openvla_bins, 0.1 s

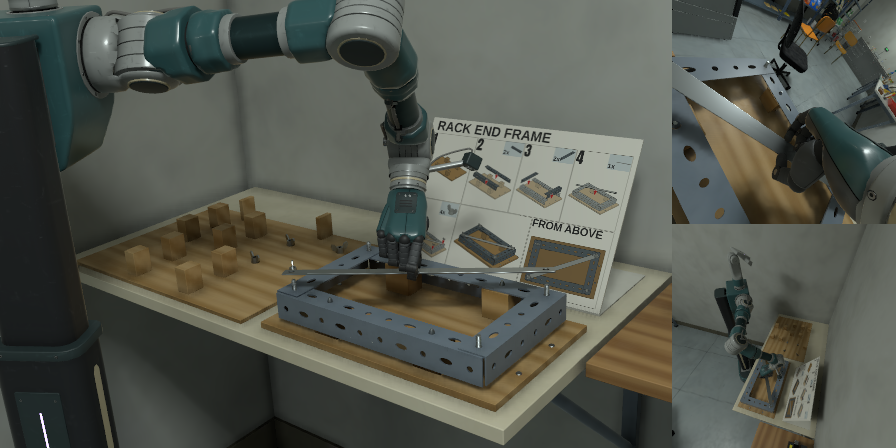R 126 84 1350, 4 93 37, -20 37 -91, 9, tips 17 30 107, 18 64 108, 6 44 67, -10 41 60, -22 41 54. Base. Camera 633, -7 -94 -34

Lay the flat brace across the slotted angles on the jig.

129 130 129 133 128 128 0 128 128 128 128 128 128 128 128 128 128 128 128 128 128 128 128 128 128
